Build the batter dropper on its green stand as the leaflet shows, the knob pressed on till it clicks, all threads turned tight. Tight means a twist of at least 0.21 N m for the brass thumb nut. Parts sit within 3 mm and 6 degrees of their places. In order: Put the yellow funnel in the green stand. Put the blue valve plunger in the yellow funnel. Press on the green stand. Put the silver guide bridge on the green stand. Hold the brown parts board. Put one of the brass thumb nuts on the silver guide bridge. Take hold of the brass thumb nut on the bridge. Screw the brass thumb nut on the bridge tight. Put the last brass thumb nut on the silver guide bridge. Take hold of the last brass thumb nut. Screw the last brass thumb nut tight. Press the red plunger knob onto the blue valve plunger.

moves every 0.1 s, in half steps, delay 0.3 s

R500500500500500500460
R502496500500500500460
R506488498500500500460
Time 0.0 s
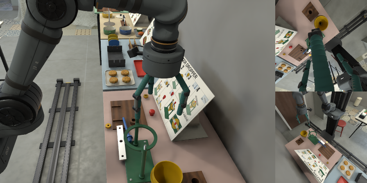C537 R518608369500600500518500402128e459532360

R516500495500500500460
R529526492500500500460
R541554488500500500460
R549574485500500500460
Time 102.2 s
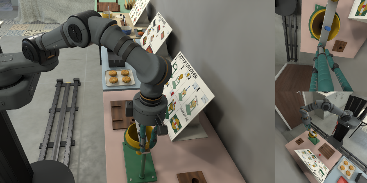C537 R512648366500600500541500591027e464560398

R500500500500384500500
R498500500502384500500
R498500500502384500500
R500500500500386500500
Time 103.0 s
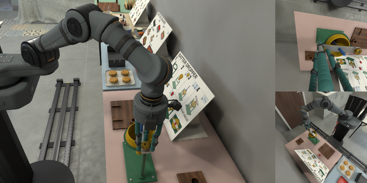C537 R513648366499600500410500543038e465554396

R498500500502386500500
R498500500500386500500
R500500500500386500500
R500500500502384500500
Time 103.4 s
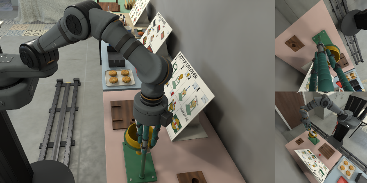C537 R513648366500600500409500459038e465552394

R500500500502384500500
R500500500500384500500
R500500500500386500500
R500500500502386500500
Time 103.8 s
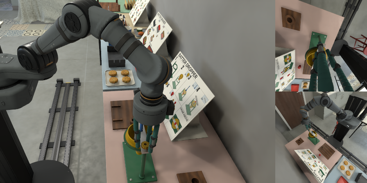C537 R512648367499600500471500404038e464550392

R500500500502384500500
R498500500502384500500
R500500500500386500500
R500500500500386500500
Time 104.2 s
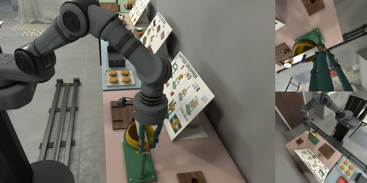C537 R513648366499600500562500422038e464549389

R500500500500390500500
R500500500502406500500
R500500500502430500500
R500500500500464500500
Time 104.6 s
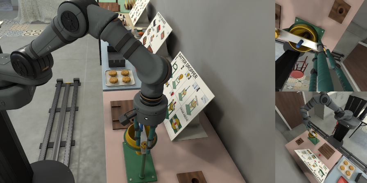C537 R513648367499600500599501485038e464548388

R500500500500488500500
hold
hold
R500500500500502500484
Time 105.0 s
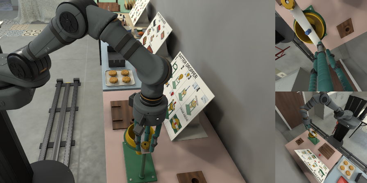C537 R513648366499600500593501537038e463548386

hold
R500500500500502500500
R500500500500506500500
R500500500500522500500
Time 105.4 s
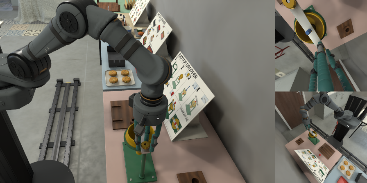C537 R513648366499600500593501537037e463548386

R500500500500542500500
R500500500500570500493e503500512
R500500500500594500500
R500500500498604500500
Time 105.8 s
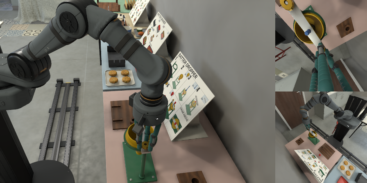C537 R512648366499600500596501526027e463548386

R500500500500606500500
R500500500500608500504
R502500500500606500500
R502500500500606500500
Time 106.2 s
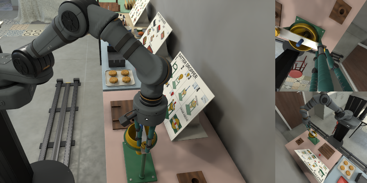C537 R512648366500600500591500459027e464548389

R502500500498606500500
R502500500500608500500
R502500500500608500500
R502500500500606500500
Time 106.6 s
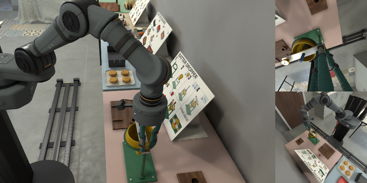C537 R512648366500600500544500410027e464549390

R502500500500606500500
R502500500500606502500
R502500500500608502500
R502500500498608500500
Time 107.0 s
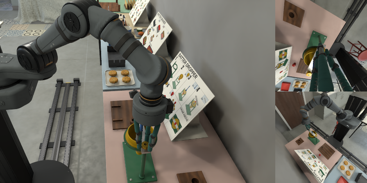C537 R512648366500600500466500406027e464550392

R502500500498606500500
R502500500498606500500
R502500500498608500500
R502500500500608500500
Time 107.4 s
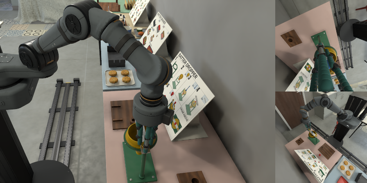C537 R512648366499600500409499458027e465552393

R502500500498606500500e499514512
R502500500498606500500
R502500500498608500500
R502500500500608500500
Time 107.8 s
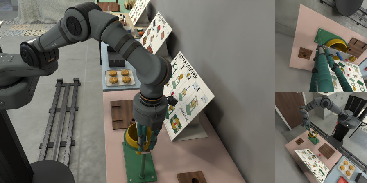C537 R512648366499600500411499545027e465555395

R502500500500606500500
R502500500498606500500
R504500500500604502500
R504500500500586502500
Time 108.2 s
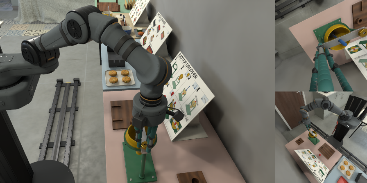C537 R512648366500600500470500595027e464557397

R502500500500564500500
R502500500498534500500
R502500500498512500500
hold
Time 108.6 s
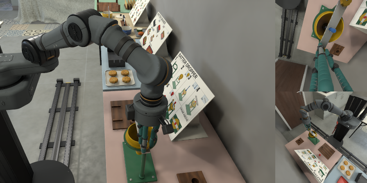C537 R512648366499600500532500595027e465559397

hold
R502500500500498498510
R502500500500494498500
R502500500500476500500
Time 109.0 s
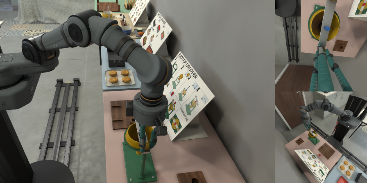C537 R512648366499600500547500588027e465560398

R500500500500454500500
R500500500500424500500
R498500500500398500500
R500500500500386500500
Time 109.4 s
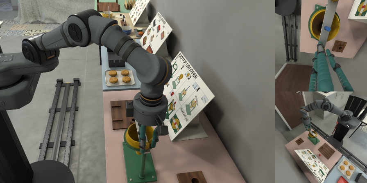C537 R513648367500600500540500592037e465559398

R500500500500384500500
R500500500502386500500
R500500500502386500500
R500500500500384498500
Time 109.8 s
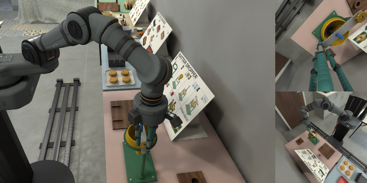C537 R513648366499600500472500596037e465557397

R498500500500384498500e498492498
R498500500502386500500
R500500500500384500500
R500500498500384500500
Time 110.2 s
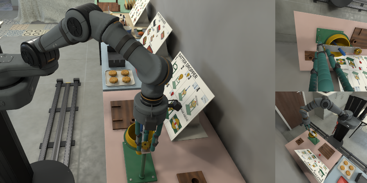C537 R513648366500600500405500532037e465554395

R500498500500384500500
R500500500502386500500
R500500502502384500500
R500500500500384500500
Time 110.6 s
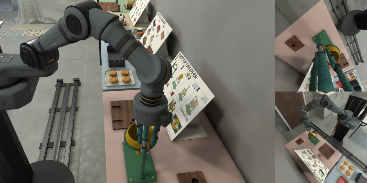C537 R512648366500600500414499449037e465552394

R500500500500386500500
R498500500500386500500
R498500498502386500500
R500500498502384500500
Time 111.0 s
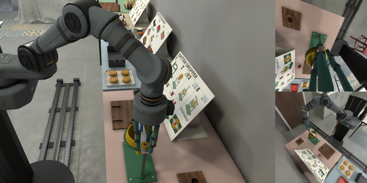C537 R513648367500600500483500401037e464550392

R500500500500384500500
R500500502500386500500
R500500502500386500500
R500500500502384500500
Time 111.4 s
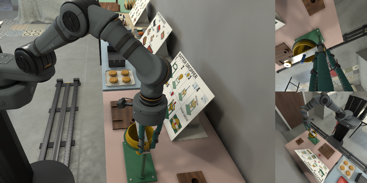C537 R513648366500600500563500423037e464548389

R500500500502388500500
R500500498500408500500
R500500500500432500500
R500500500500462500500
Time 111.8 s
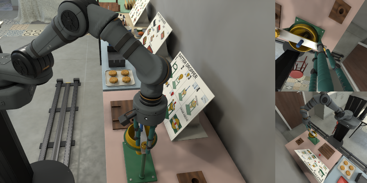C537 R512648366499600500600501497037e463548387

hold
hold
hold
R500500500500502500485
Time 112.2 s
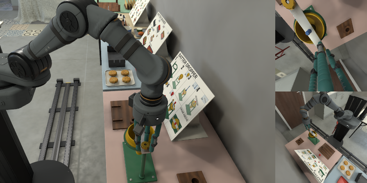C537 R512648367499600500593501538037e463548386

hold
hold
R500500500500504500500
R500500500500522500500
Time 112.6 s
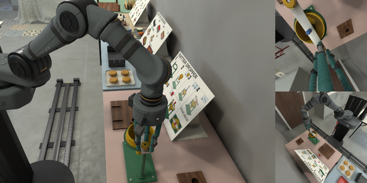C537 R512648366499600500593501538036e463548386

R500500500500542500500
R500500500500570500500
R500500500500594500490
R500500500500606500500
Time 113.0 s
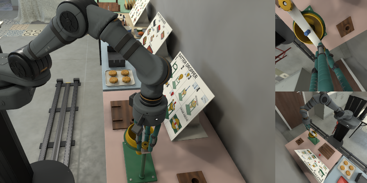C537 R512648366499600500597501523028e463548387

R500500500500608500500
R502500500500608500500
R502500500500608500500
R502500500500606500500e503508516
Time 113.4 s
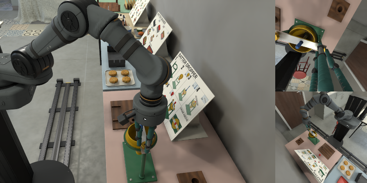C537 R512648366500600500587500451028e464548388

R502500500500606502500
R502500500500608502500
R502500500500608500500
R502500500498606500500
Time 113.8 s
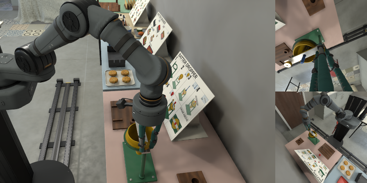C537 R512648366500600500535500407028e464549390

R502500500498608500500
R502500500500608500500
R502500500500606500500
R502500500498606500500
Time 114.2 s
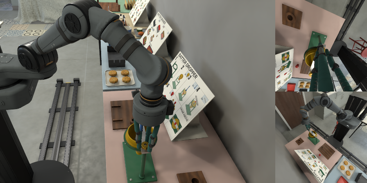C537 R512648366499600500457500409028e465551392

R502500500498606500500
R502500500500608500500
R502500500500608500500
R502500500498606500500
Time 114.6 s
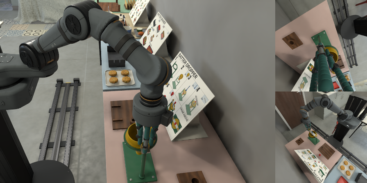C537 R512648366500600500406500467028e465552394

R502500502500606500500
R502500502500608502500
R502500500500608502500
R502500500498608500500
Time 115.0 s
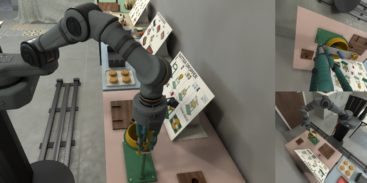C537 R512648366500600500410500544028e465554395

R502500500498606500500
R504500500500606502500
R504500500500604502500
R504500500500588502500e502518506
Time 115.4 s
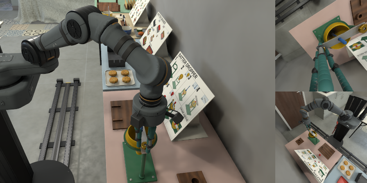C537 R512648366500600500479500598028e464557397

R504500500498564500500
R504498500498534500500
hold
hold
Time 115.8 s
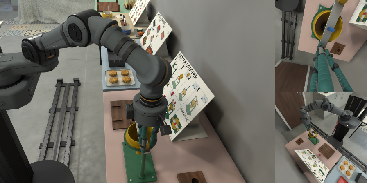C537 R512648366500600500542500591028e464560398

R500500500500500500500
hold
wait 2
R502500500500498500510
R502500500500494500509
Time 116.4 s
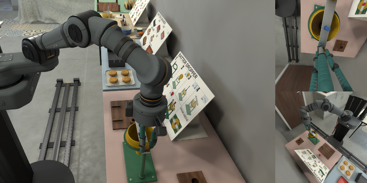C537 R512648366500600500547500588028e464560398

R504498500500476500500
R502500500500454500500
R498500500500426500500
R498500500500404500500
R500500500500396500500
